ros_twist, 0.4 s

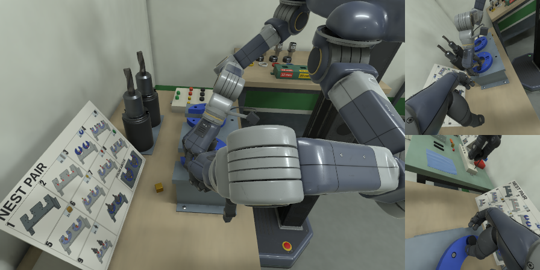R 385 294 170, -1 -1 -100, 64 77 -1, 40, tips 9 16 124, 24 71 125, 6 71 125, -10 40 66, -22 39 60. L 346 478 291, 0 0 -100, -34 94 0, 73, tips 14 -3 124, 24 -90 125, 6 -91 125, -10 -40 66, -21 -39 60. Base. Camera 378 738 656, 2 -77 -64, -100 -5 3

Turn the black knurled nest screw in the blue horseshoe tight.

right_twist: {linear: {x: 0.039, y: -0.089, z: 0.000}, angular: {x: 0.00, y: 0.00, z: 0.00}}
right_gripper: {position: 0.033}
right_thumb: {thumb_x: 0.000, thumb_y: 0.000, thumb_z: 0.000}
right_index: {index_x: 0.000, index_y: 0.000, index_z: 0.000}
right_middle: {middle_x: 0.000, middle_y: 0.000, middle_z: 0.000}
right_ring: {ring_x: 0.000, ring_y: 0.000, ring_z: 0.000}
right_little: {little_x: 0.000, little_y: 0.000, little_z: 0.000}
left_twist: {linear: {x: -0.001, y: 0.002, z: 0.000}, angular: {x: 0.00, y: 0.00, z: 0.00}}
left_gripper: {position: 0.073}
left_thumb: {thumb_x: 0.000, thumb_y: 0.000, thumb_z: 0.000}
left_index: {index_x: 0.000, index_y: 0.000, index_z: 0.000}
left_middle: {middle_x: 0.000, middle_y: 0.000, middle_z: 0.000}
left_ring: {ring_x: 0.000, ring_y: 0.000, ring_z: 0.000}
left_little: {little_x: 0.000, little_y: 0.000, little_z: 0.000}
cmd_vel: {linear: {x: -0.001, y: 0.001}, angular: {z: 0.006}}
